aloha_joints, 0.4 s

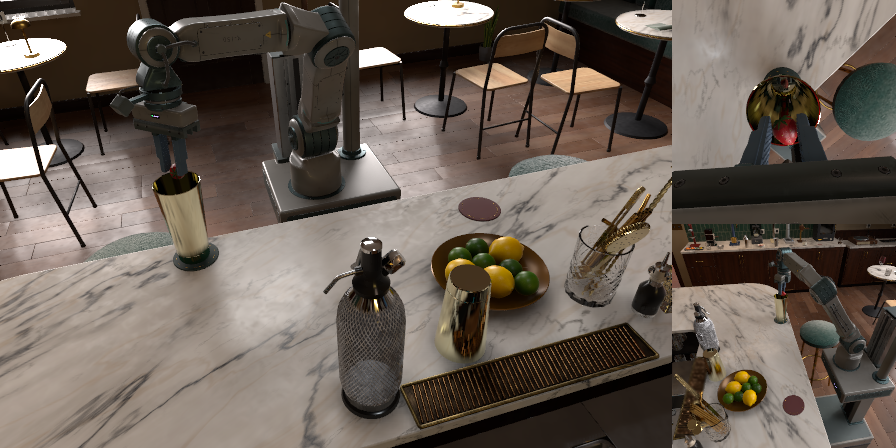R joints -8 33 -86 81 -144 -90 -33, 404 -348 217, 7 -7 -100, -65 -76 1, 26. Torso joints 568. Camera 1311 -279 706, -77 21 -60, 28 96 -4
[-0.147, 0.580, -1.509, 1.420, -2.514, -1.577, -0.579, 0.24, 0.568]

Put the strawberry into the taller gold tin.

[-0.171, 0.631, -1.493, 1.574, -2.460, -1.438, -0.637, 0.23, 0.569]
